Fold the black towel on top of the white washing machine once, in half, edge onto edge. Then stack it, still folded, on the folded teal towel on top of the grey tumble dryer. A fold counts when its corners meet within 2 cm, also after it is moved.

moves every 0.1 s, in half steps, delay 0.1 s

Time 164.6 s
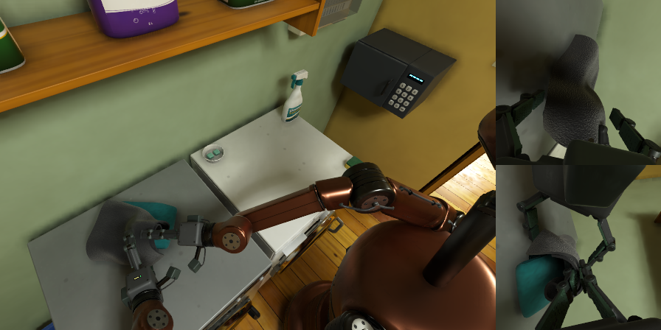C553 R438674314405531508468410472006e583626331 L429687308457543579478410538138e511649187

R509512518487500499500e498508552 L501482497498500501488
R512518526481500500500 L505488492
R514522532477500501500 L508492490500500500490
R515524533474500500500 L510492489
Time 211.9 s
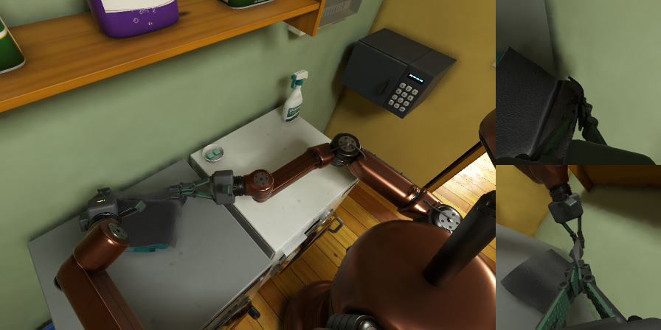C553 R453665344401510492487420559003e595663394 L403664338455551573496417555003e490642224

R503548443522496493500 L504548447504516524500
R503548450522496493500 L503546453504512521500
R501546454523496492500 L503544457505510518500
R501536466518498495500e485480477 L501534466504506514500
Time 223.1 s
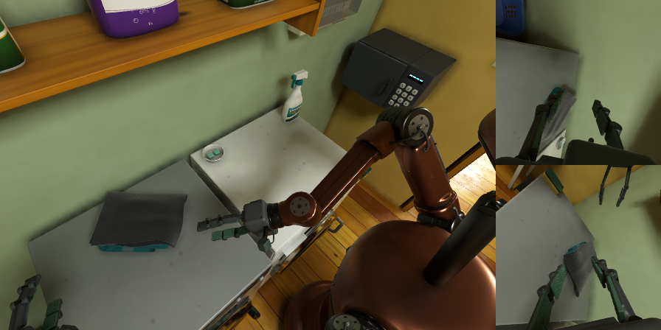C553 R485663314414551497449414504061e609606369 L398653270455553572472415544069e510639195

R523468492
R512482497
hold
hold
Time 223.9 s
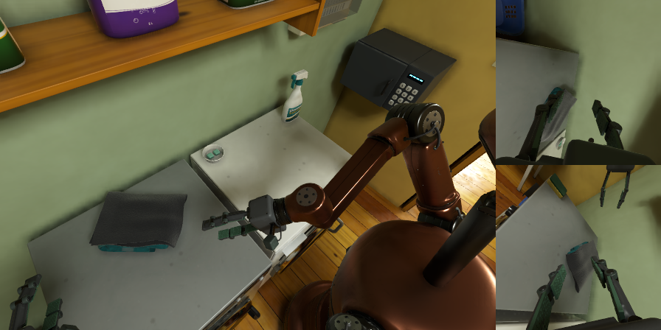C553 R488658313418556497443418503061e614602368 L398653270455553572472415545069e509639195

R501500502
hold
hold
hold
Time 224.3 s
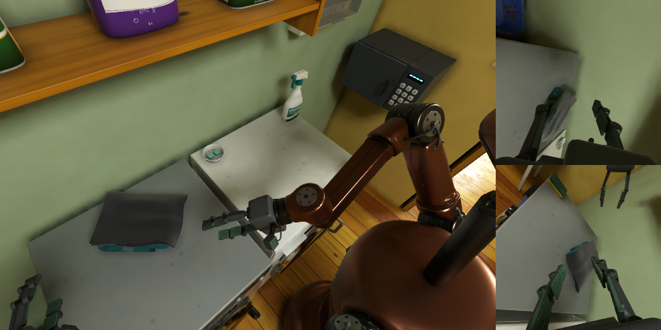C553 R488658313417556497444418503061e614602368 L398653270455553572472415545069e509639195

done
